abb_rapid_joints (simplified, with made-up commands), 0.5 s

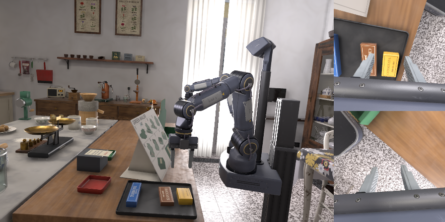R joints -7 21 -31 79 -8 75 -80, 463 -403 148, 0 0 -100, 86 -51 0, 45. L joints 26 10 -23 87 -9 68 -117, 318 549 115, 0 0 -100, -94 -33 0, 59. Torso joints 460. Base. Camera 158 1449 463, 25 -96 -15, -96 -26 6
T_ROB_R: MoveAbsJ [-6.6,20.9,-31.5,79.2,-7.7,75.1,-80.4], v10, fine, tool0;
T_ROB_R: g_MoveTo 45.2;
T_ROB_L: MoveAbsJ [26.0,10.5,-23.5,87.1,-9.4,68.5,-116.8], v10, fine, tool0;
T_ROB_L: g_MoveTo 59.5;
Set_torso [459.7];
Set_base [0.0,0.0,0.0];

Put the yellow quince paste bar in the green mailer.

T_ROB_L: MoveAbsJ [35.9,16.7,-25.8,81.3,-2.9,66.0,-129.8], v200, fine, tool0;
Set_base [0.1,0.1,0.0];
